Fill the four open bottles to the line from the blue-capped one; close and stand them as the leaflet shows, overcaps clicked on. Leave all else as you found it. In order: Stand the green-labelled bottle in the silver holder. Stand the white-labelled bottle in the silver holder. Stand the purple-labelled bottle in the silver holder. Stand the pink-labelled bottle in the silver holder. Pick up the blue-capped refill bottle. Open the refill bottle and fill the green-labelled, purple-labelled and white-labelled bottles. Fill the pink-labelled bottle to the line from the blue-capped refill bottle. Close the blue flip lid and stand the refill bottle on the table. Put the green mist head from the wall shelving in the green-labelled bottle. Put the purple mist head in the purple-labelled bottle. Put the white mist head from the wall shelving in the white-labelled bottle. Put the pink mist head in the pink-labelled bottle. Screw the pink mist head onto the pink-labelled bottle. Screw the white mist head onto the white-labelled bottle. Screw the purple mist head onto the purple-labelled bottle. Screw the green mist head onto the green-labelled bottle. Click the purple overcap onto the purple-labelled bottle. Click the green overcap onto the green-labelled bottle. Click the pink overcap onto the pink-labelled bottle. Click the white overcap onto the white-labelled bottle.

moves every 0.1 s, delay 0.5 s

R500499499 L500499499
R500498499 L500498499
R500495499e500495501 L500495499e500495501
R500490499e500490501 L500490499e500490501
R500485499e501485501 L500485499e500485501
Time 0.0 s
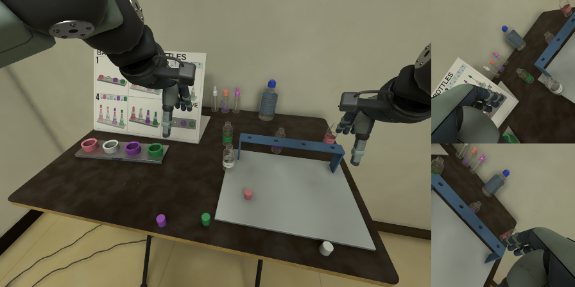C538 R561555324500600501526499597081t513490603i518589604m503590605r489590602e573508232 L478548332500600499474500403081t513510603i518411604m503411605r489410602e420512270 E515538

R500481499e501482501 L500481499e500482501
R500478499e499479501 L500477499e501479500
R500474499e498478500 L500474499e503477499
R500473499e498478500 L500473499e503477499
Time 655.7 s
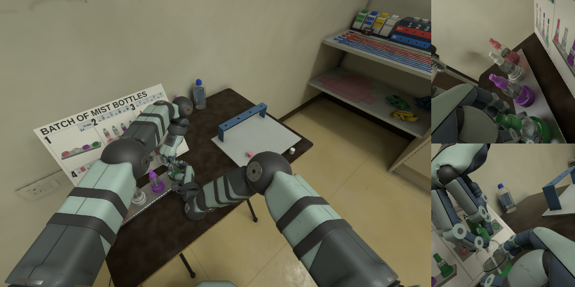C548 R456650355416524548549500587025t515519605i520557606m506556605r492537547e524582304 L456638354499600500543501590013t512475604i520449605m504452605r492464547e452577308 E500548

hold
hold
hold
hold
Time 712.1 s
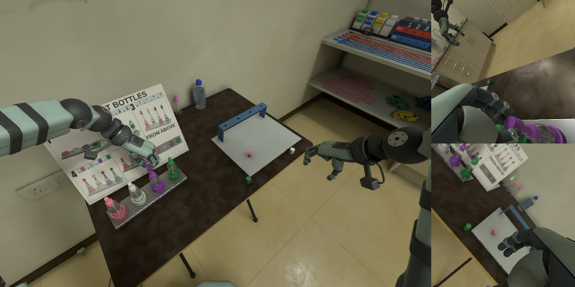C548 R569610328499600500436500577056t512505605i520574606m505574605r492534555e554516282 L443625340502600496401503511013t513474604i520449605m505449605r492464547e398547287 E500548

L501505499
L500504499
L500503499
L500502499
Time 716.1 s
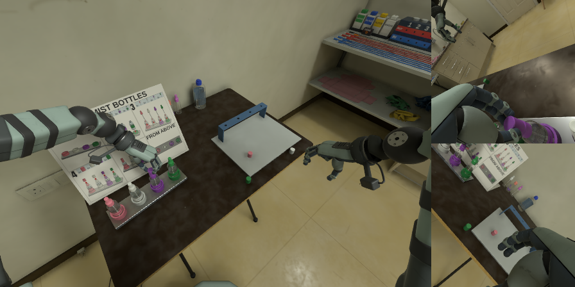C548 R569610328499600500436500577056t512505605i520574606m505574605r492534555e554516282 L443632340502600495401503511014t513476604i520449605m505449605r492464547e399550289 E500548

L500499499t500509500i500489500m500488500r500501504
Lt500511500i500488500m500487500r500501505
Lt500511500i500489500m500489500r500501505
Lt500507500r500501504
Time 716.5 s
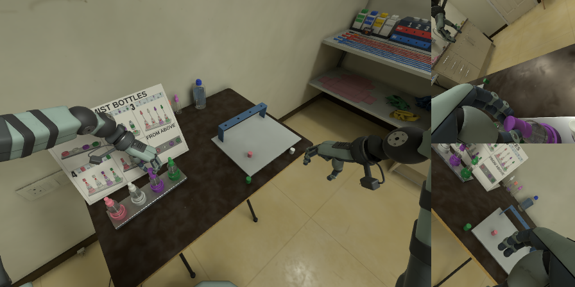C548 R569610328499600500436500577056t512505605i520574606m505574605r492534555e554516282 L443632340502600495401503511017t513477604i520447605m505448605r492464547e399550289 E500548

Lt500503500r500501503
hold
Lr500500501
Lr500500501
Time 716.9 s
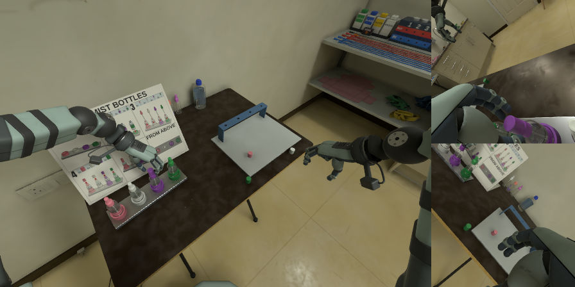C548 R569610328499600500436500577056t512505605i520574606m505574605r492534555e554516282 L443632340502600495401503511036t512486604i520437605m505437605r492465550e399550288 E500548

hold
L500498499
hold
hold
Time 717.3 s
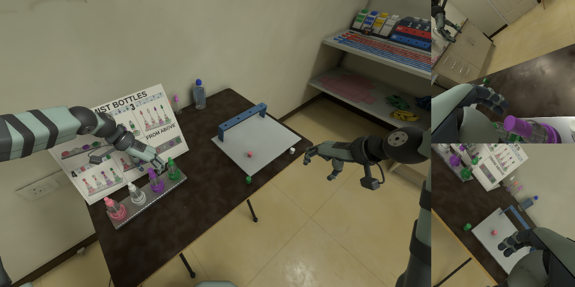C548 R569610328499600500436500577056t512505605i520574606m505574605r492534555e554516282 L443632340502600495401503511050t512492604i520430605m505430605r492466554e399550288 E500548

L501498499
L501493499
L500486499
L500480499
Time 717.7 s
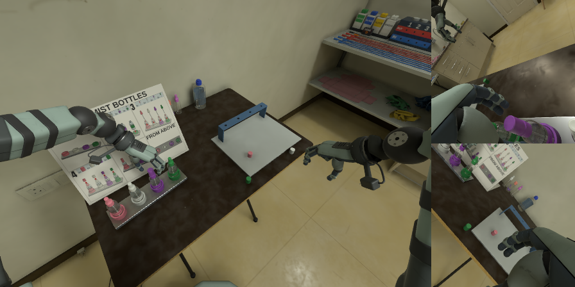C548 R569610328499600500436500577056t512505605i520574606m505574605r492534555e554516282 L443632340502600495401503511050t512492604i520430605m505430605r492466555e399550288 E500548

L500477499
L500484499
hold
hold
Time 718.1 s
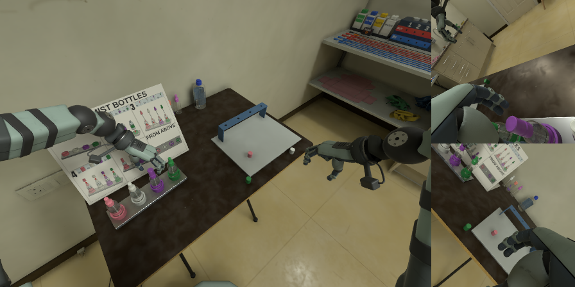C548 R569610327499600500436500577056t512505605i520574606m505574605r492534555e554516282 L443630340502600495401503511050t512492604i520430605m505430605r492466555e399549288 E500548

hold
hold
L501499499
hold
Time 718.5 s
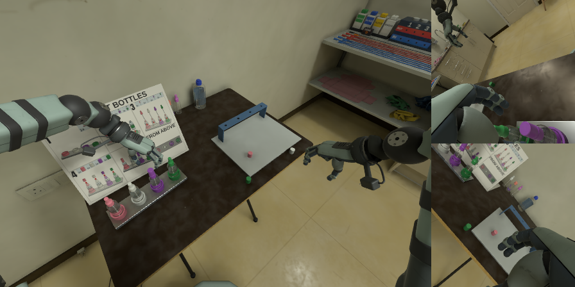C548 R569610328499600500436500577056t512505605i520574606m505574605r492534555e554516282 L443622340502600495401503511050t512492604i520430605m505430605r492466555e399545286 E500548

hold
R500500499
R499504500
R497509500498499500500e504504504
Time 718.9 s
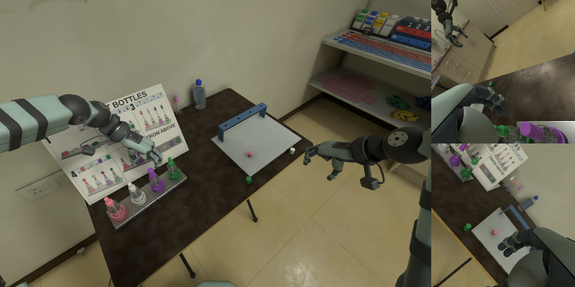C548 R569610328499600500436500577056t512505605i520574606m505574605r492534555e554516282 L443622340502600495401503511050t512492604i520430605m505430605r492466555e399545286 E500548

R495515501497499500500e507505505
R492521502497499500500e510507507 L500499499
R489526502496498500500e512509509
R486529502496498501500e513511510
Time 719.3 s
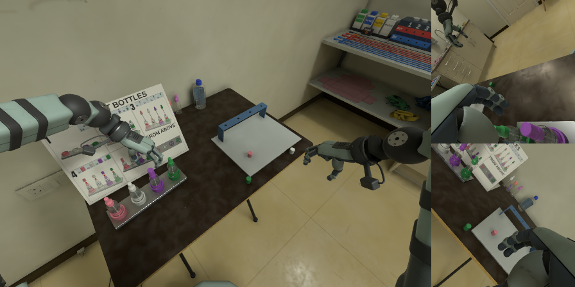C548 R569610328499600500436500577056t512505605i520574606m505574605r492534555e554516282 L443622340502600495401503511050t512492604i520430605m505430605r492466555e399545286 E500548

R482532502496498501500e515513511
R478534502496497500500e516515511
R475533503497497500500e517516510
R472531503497497500500e518518510
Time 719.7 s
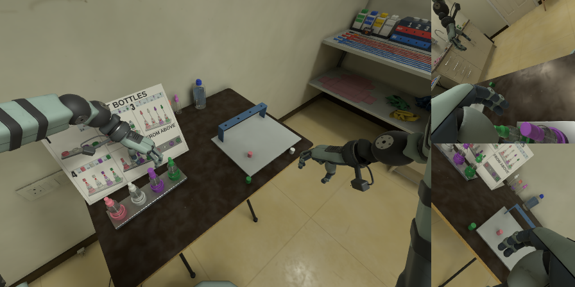C548 R566617328499600496435502576056t512505605i520574606m505574605r492534555e556518284 L443622340502600495401503511050t512492604i520430605m505430605r492466555e399545286 E500548

R470527503498497500500e519518510
R468523505500497500500e520519509
R468518506e520520507
R469512507501499500500e520520506
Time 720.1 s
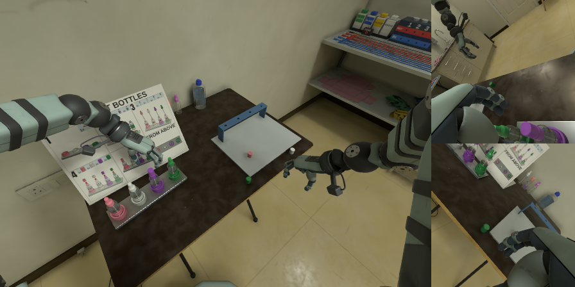C548 R557633330499599489432507573056t512505605i520574606m505574605r492534555e565525289 L443622340502600495401503511050t512492604i520430605m505430605r492466555e399545286 E500548

R472505509502499500500e519519504
R475500511503500500500e519520503
R478496512504501500500e518519502
R483491514504502500500e517517501
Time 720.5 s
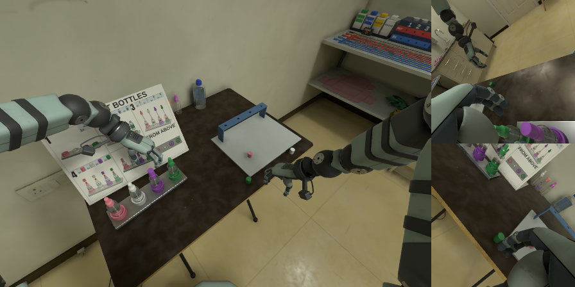C548 R543644332499599487429508570056t512505605i520574606m505574605r492534555e573533293 L443623340502600495401503511050t512492604i520430605m505430605r492466555e399545286 E500548

R488488514504503500500e516516499
R493486513504504500500e515515498
R496485512504504499500e514514498
R500485511503504499500e511511498
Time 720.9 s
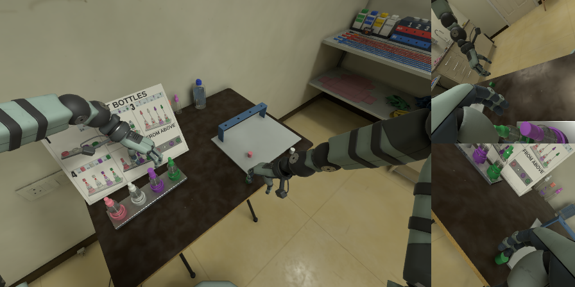C548 R533646336499599489429507570056t512505605i520574606m505574605r492534555e580539294 L443622340502600495401503511050t512492604i520430605m505430605r492466555e399545286 E500548

R502487509502503499500e509510498
R503489507502503499500e508508498
R503491505e505506499
R502494503501501500500e503505500
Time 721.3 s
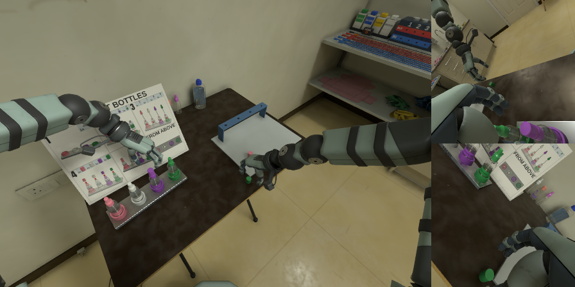C548 R527641342498600495432503574056t512505605i520574606m505574605r492534555e587546293 L443622340502600495401503511050t512492604i520430605m505430605r492466555e399545286 E500548

R501496501501501500500
hold
R500499499
hold
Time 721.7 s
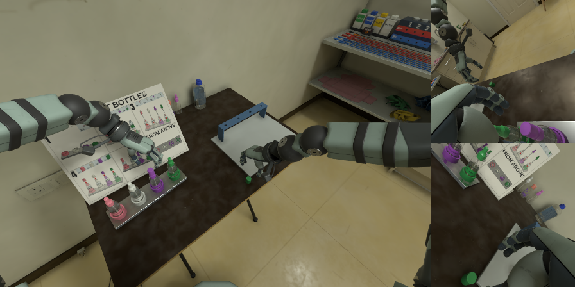C548 R528635347500600499437501578056t512505605i520574606m505574605r492534555e592550291 L443622340502600495401503511050t512492604i520430605m505430605r492466555e399545286 E500548

hold
hold
hold
hold
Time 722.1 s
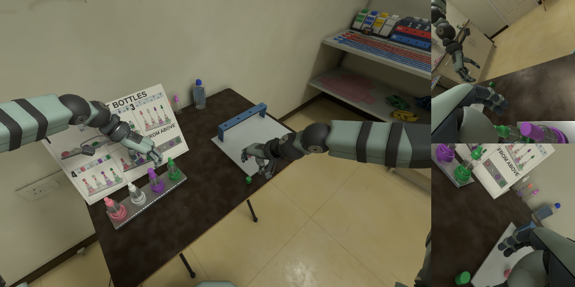C548 R529634348500600500438500578056t512505605i520574606m505574605r492534555e593551291 L443622340502600495401503511050t512492604i520430605m505430605r492466555e399545286 E500548

hold
hold
R500514499t500501500m500498500
R500528499t500500499i500502500m500499500
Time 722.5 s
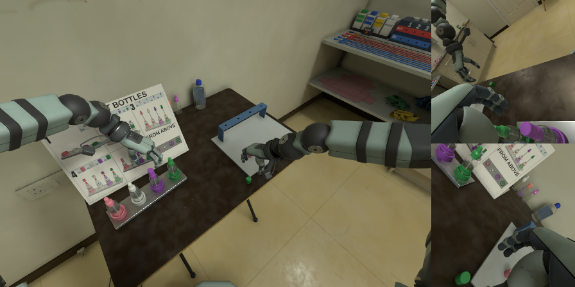C548 R529634348500600500438500578056t512505605i520574606m505574605r492534555e593551291 L443622340502600495401503511050t512492604i520430605m505430605r492466555e399545286 E500548

R500534499t500506500i500498500m500497500r500500499
R500532499t500501500i500501500m500499500r500499500
R500520499t500501500i500497499m500499500
Rt500506500i500499500m500497500
